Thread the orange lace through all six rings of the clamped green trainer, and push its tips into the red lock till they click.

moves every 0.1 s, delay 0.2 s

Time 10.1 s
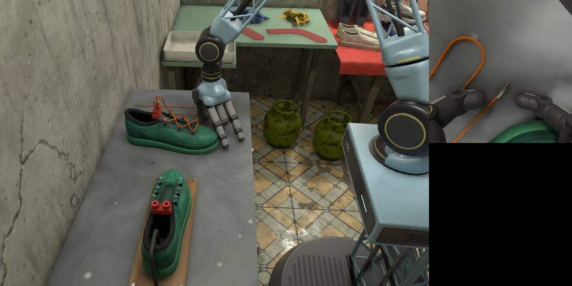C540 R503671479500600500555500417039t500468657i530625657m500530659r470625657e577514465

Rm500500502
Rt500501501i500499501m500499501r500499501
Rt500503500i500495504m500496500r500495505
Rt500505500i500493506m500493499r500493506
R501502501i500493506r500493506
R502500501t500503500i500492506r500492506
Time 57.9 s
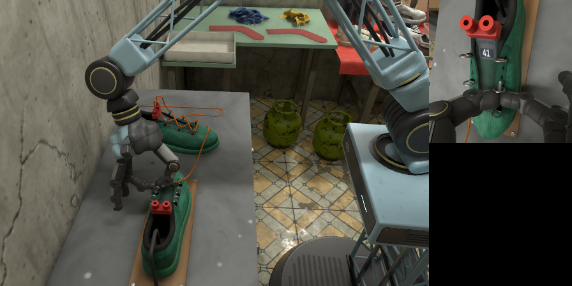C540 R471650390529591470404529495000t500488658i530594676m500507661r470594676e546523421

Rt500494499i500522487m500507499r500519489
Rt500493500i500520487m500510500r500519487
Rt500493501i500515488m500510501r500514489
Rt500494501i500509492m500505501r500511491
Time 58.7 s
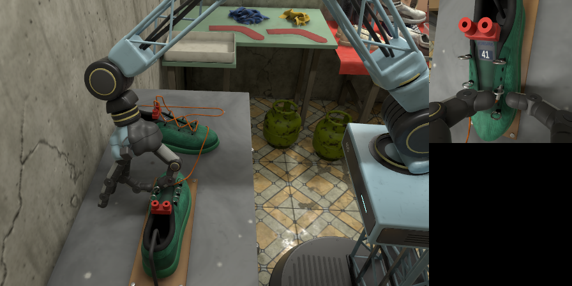C540 R471650389529591470404529495014t500480657i530624657m500517660r470624657e546523421

R501502505498501500500t500499502
R500503506498501500500t500502500
R500502507498500500500
R501502506498500500500
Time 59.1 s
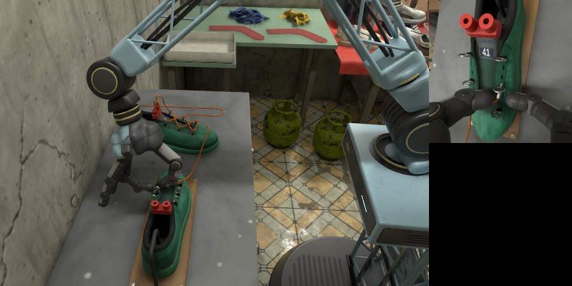C540 R471651391529590468404529495016t500478659i530624657m500517660r470624657e546523423

hold
Rt500501500
R500500500
hold
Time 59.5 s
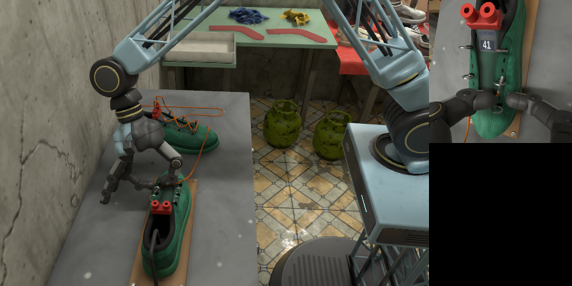C540 R472651393529589466404529495014t500480658i530624657m500517660r470624657e546523424

hold
R503501500t500501500m500499500
R505501500t500504500m500495500
Rt500505500
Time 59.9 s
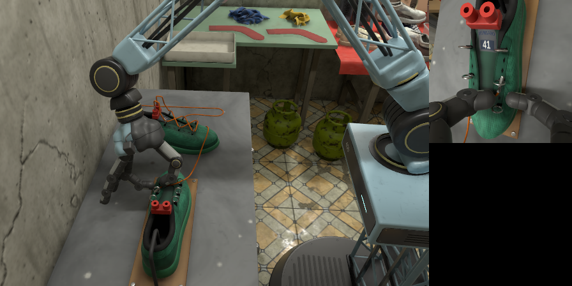C540 R472652393529590466404529495014t500481658i530624657m500517660r470624657e546523424

R501500500t500505500m500495500
Rt500504500m500495500
Rt500504500m500495500
Rt500504500m500495500
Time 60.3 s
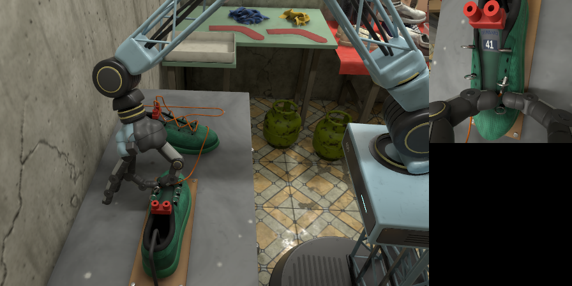C540 R473652393529590466404529495003t500486658i530624657m500511660r470624657e546523424

Rt500504500m500495500
Rt500505500m500495500
Rt500501499m500498499
R499500498t500504497i500499502m500495496r500498502
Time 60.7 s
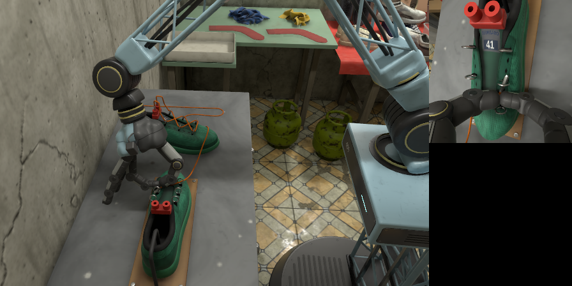C540 R473651393529590466404529495000t500488659i530624657m500507661r470624657e547523424

R498499496t500506496i500496504m500492495r500493506
R498498495i500493506m500491495
R498497495i500493506r500492506
R498497495i500492506r500492506
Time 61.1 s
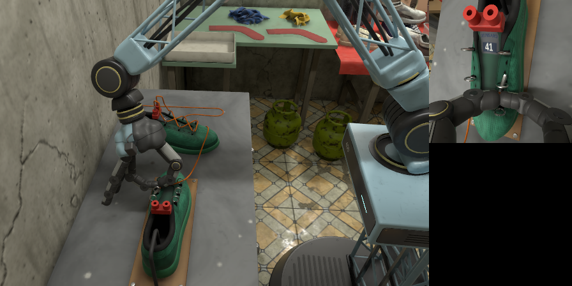C540 R472651391529590466404529495000t500488659i530621660m500507661r470619661e546523424

R499498495i500492506r500492506
Ri500492506r500492505
R500499498i500492505m500492495r500492505
Ri500492505m500491495r500492505
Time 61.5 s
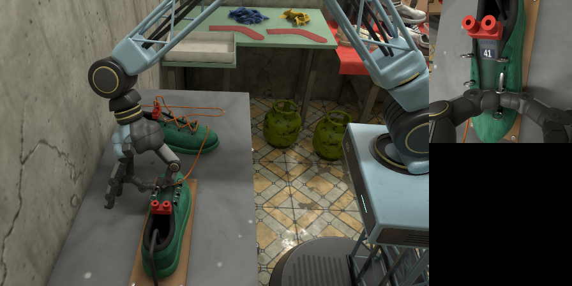C540 R472650390529590466404529495000t500488659i530612667m500507661r470610668e546523423

Ri500492505r500492505
Ri500492504r500492504
Ri500494503
Ri500496502r500496502
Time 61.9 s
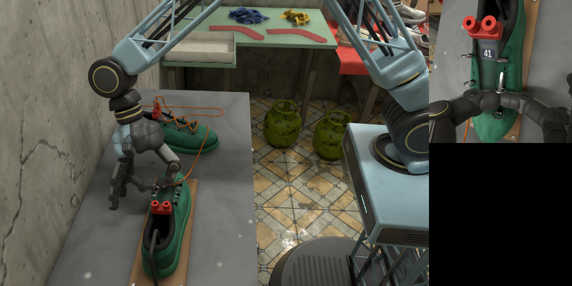C540 R472650390529590466404529495000t500488659i530602673m500507661r470600674e546523423

Ri500496502r500496501
Rt500504497i500500499m500494496r500501499
Rt500496499i500513493m500504498r500514492
Rt500488499i500524485m500514499r500520488
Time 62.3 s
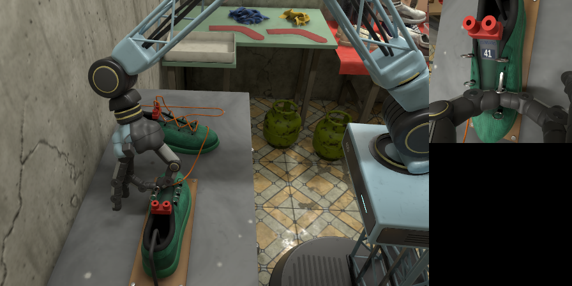C540 R472650390529589466404529494000t500488659i530597675m500507661r470595676e546523423

Rt500486500i500520486m500517500r500522486
Rt500486501i500512490m500516501r500517488
Rt500493500i500508493m500507500r500511492
R500500501m500502500
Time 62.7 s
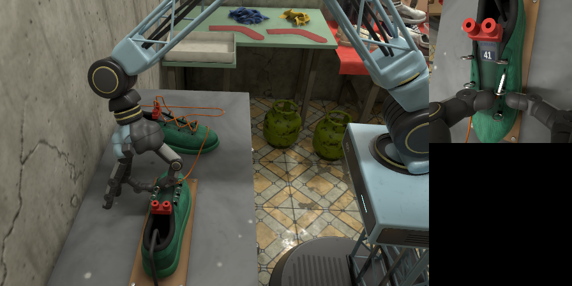C540 R472650389529590466404529494023t500476658i530619661m500522660r470620661e546523423

hold
hold
Rt500501500
R500499497503500500500
R500498492509500499500
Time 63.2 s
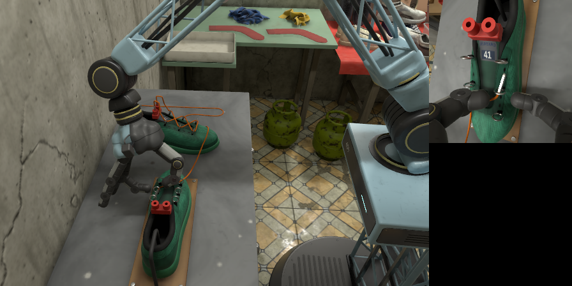C540 R472650389529590466404529495028t500473658i530624657m500524660r470624658e546523423

R499498488513499499500
R499498487514499499500
R500499491511500500500
hold
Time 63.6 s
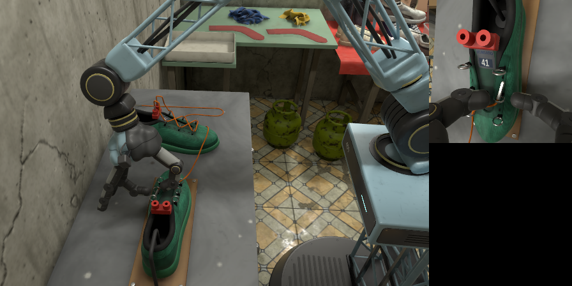C540 R471649386530593481405531499027t500474657i530624657m500524660r470624658e546522414

hold
hold
hold
Rt500503500m500496500
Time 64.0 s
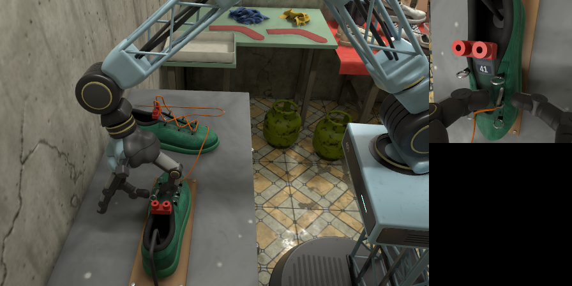C540 R471649385530594485405530501027t500474657i530624657m500524660r470624658e547522412

Rt500504500m500495500
Rt500504500m500495500
Rt500504500m500495500
Rm500495500
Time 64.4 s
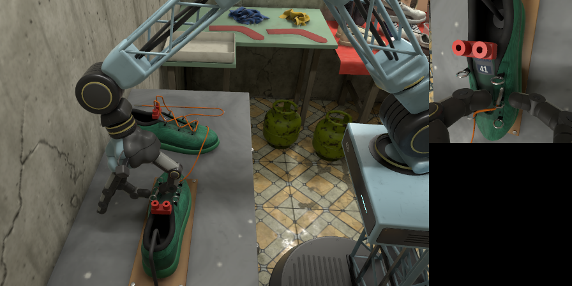C540 R471649385530594485405530501020t500477657i530624657m500520660r470624658e547522412

Rt500503500m500495500
Rt500503500m500495500
Rt500504500m500495500
Rt500504500m500495500
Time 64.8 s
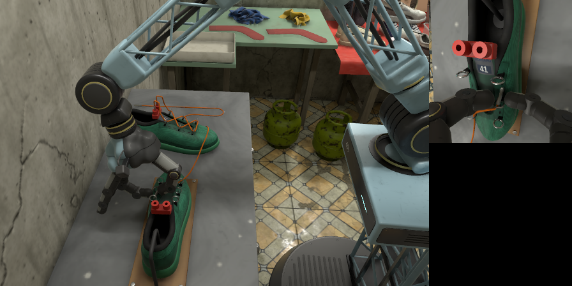C540 R471649385530594485405530501011t500480658i530624657m500514660r470624658e547522412

Rt500504500m500495500
Rt500504500m500495500
Rt500505500
Rt500505500m500501500
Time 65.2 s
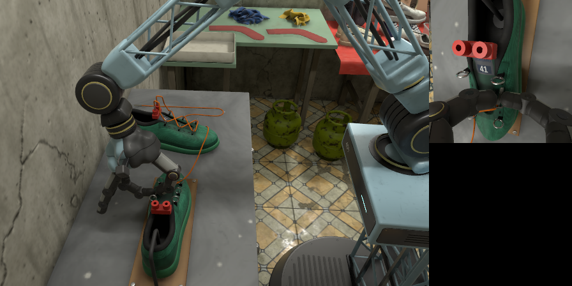C540 R471649385530594485405530501002t500484658i530624657m500509660r470624658e547522412

Rt500505500
R500500500t500501498i500500501m500496498
Rt500501498i500496504m500492497r500498502
Ri500493506r500496503
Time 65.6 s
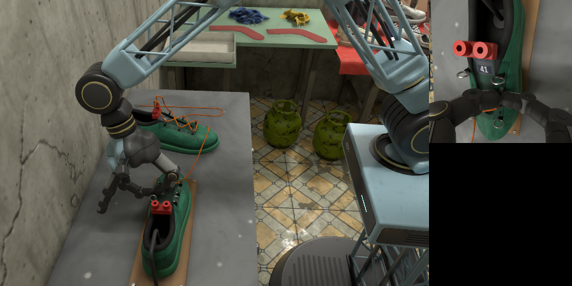C540 R471649385530594485405530501000t500488659i530625657m500510660r470624658e547522412

Rt500502498r500495504
R500496498499500500500t500503498i500494505r500493505
R500491493497500500500i500496503r500492506
R500487493496500500500i500497502r500492506
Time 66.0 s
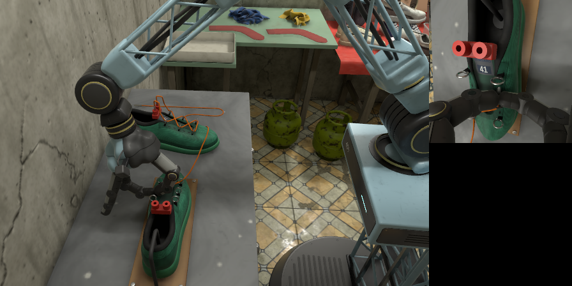C540 R471649384530594484405530500000t500486658i530615665m500507660r470618662e547522412

R500487498496500500500i500497502r500492505
R500490501496500500500t500504498i500496503m500495497r500492505
R500496501495500500500t500503498i500495503r500492505
R501503499495500500500i500497502r500492505
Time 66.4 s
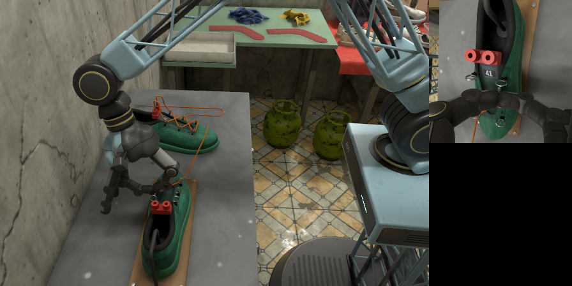C540 R471644383530593479405530499000t500486658i530611668m500507660r470608669e549520414

R501510498496500500500t500504498r500493504
R501511497496500500500t500503498i500497501r500496502
R501509497496500500500i500498501
R501505499497500500500i500497502r500498500
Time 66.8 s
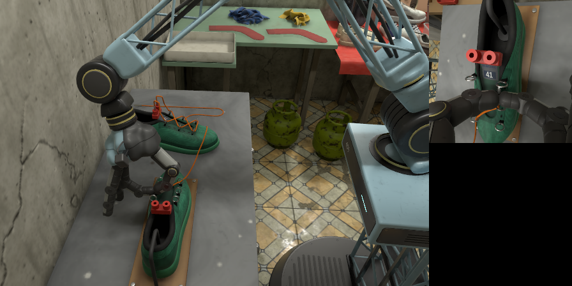C540 R472647382530592473405530496000t500486658i530607671m500507660r470600674e547522416

Ri500496502
hold
Ri500498501
Ri500498501
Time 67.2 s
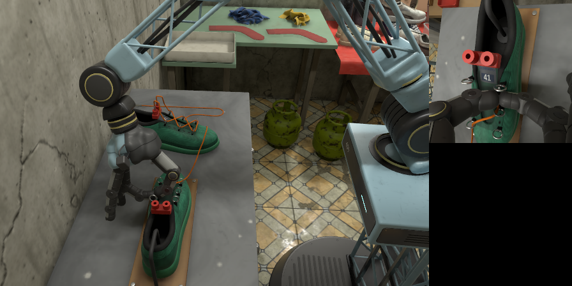C540 R472648381530591471405530496000t500486658i530602673m500507660r470598674e547522417

Rt500501500i500499500m500498499
Rt500499500i500501500m500500501
Ri500501499m500501500
Rt500499500
Rt500499500i500501499m500502500r500502499
Rt500495500i500512493m500507500r500513493
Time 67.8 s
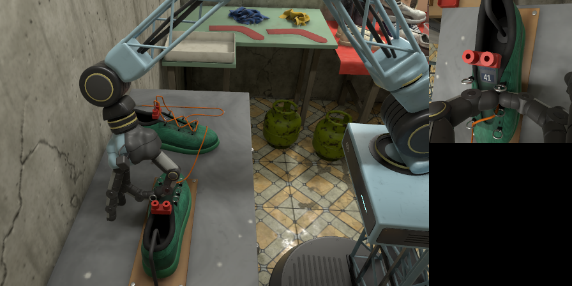C540 R472648381530591471405530496000t500486658i530602673m500507661r470598674e547522417

Rt500493500i500515490m500510500r500519489
Ri500516489r500516490
Rt500498500i500512491r500513491
Ri500508493r500510493
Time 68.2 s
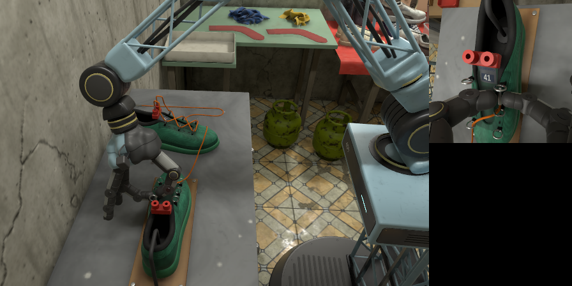C540 R472648381530591471405530496011t500481658i530613666m500515660r470612667e547522417

Ri500505496
Rr500503497
R500500501504500500500
R500500504512500500500r500503497
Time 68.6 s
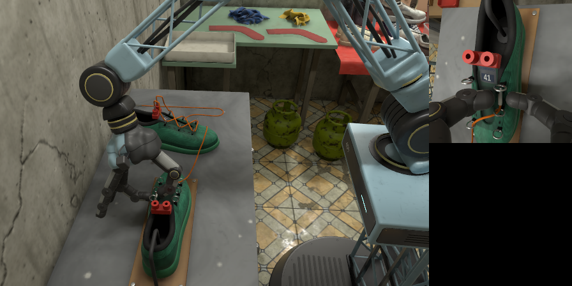C540 R472648381530591471405530496015t500480658i530624657m500518661r470623658e547522417

R501501505512500500500
R501503506
R500503507
hold
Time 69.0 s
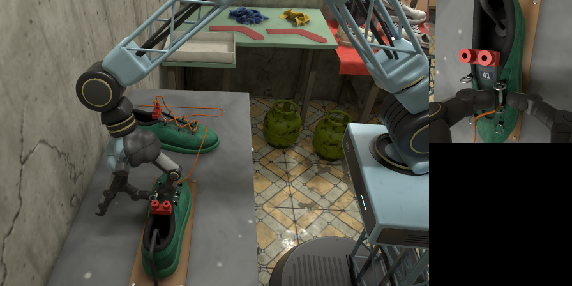C540 R472649383530594482405530500015t500480658i530624657m500518661r470622659e547522413

hold
hold
Rm500499500r500502498
R500500499t500504500m500496500
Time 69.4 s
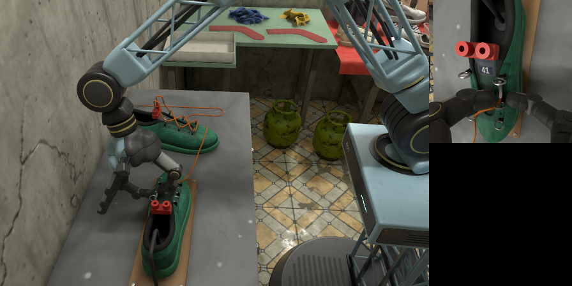C540 R472649384530594482405530500015t500480658i530624657m500518661r470622659e547522413

R499500498t500505500m500494500
Rt500505500m500494500r500503497
Rt500504500m500494500
Rt500504500m500494500
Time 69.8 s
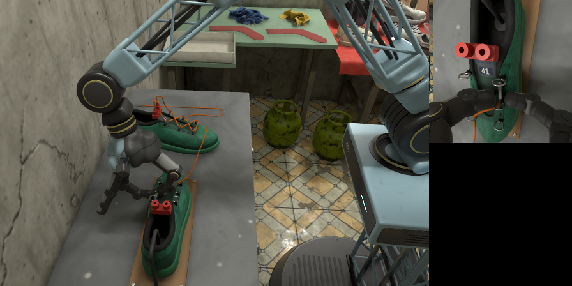C540 R472649384530594482405530500008t500483658i530624657m500514661r470621660e547522413

Rt500504500
Rt500504499m500497499
Rt500501498m500496497
Rt500502498i500498502m500494496r500501499
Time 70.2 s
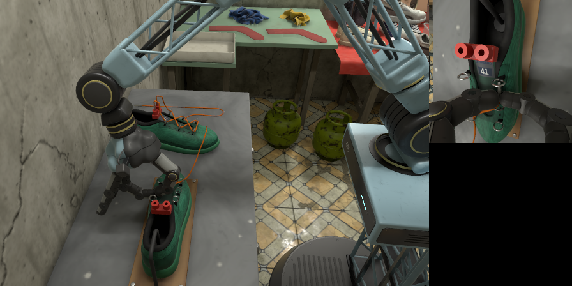C540 R472649384530594482405530500000t500487658i530624657m500509661r470621660e547522413

Rt500502498i500497503m500493497r500500499
R500495501t500503498i500496504m500493497r500499501
R501490502t500504498i500495504r500499500
R502487503501500500500m500492496r500500499
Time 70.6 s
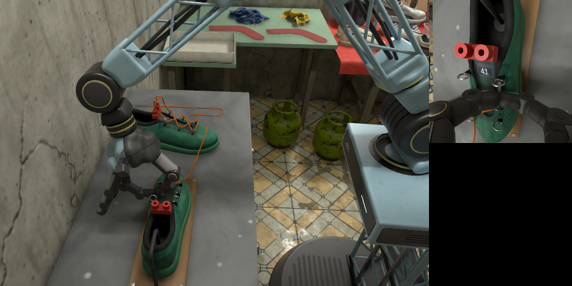C540 R472649384530594482405530500000t500487658i530622659m500507660r470618663e547522413

R504487504t500505497i500497502m500492495r500499501
R507486503500501505500t500506497m500491495r500493505
R510486503500501510500t500507496i500501499m500490494
R512484502500502512500i500502498m500489493r500496503
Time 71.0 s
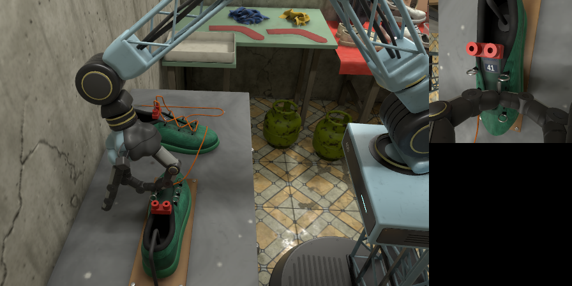C540 R473644385529594483404529500000t500487658i530613667m500507661r470618663e552518413

R511486501500502512500m500488493r500495503
R511490501500502513500t500508495i500503498m500488492r500495503
R512493501501503514500
R513494500501503514500t500509495i500503498m500486491r500495503
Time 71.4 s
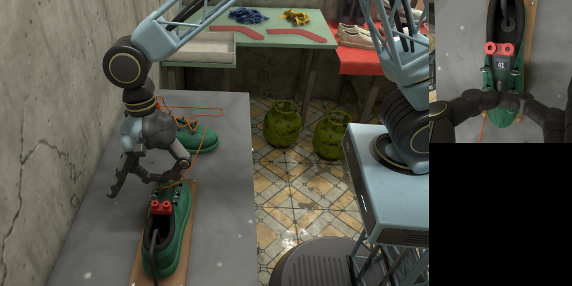C540 R477638386511598482401511503000t500487658i530609669m500507661r470610669e568508414

R512496500500502515500i500500499r500495503
R511507499500503517500t500510494i500498501m500485490r500495503
R511517498501503519500
R507519498501502515500i500493504m500483489r500496502
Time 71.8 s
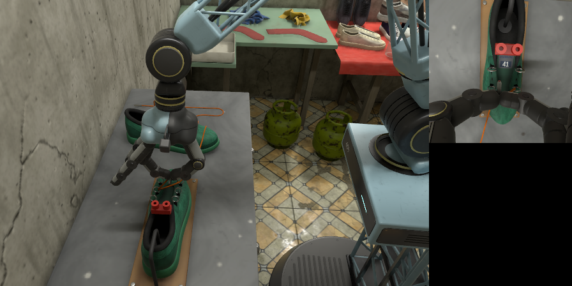C540 R482636386488598483401489507000t500487658i530611668m500507661r470604672e584501413

R503516500500502509500
R501510501500501505500t500511493i500492505r500496502
R500504500i500493504m500482488r500496502
R501500500500500500500
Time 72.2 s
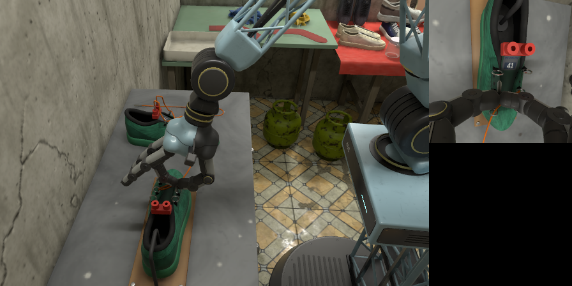C540 R484644385469594484405470510000t500487658i530605671m500507661r470600674e588500413

hold
Ri500497501r500498501
R500500499
R499501498
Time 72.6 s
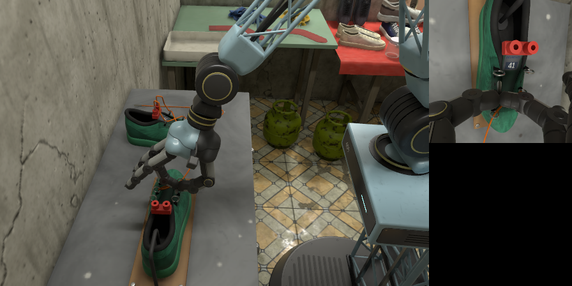C540 R484644386468593484405469510000t500487658i530599675m500507661r470596676e588500413

R498503497i500497501
R498504497
R498504496
R499502495499501500500
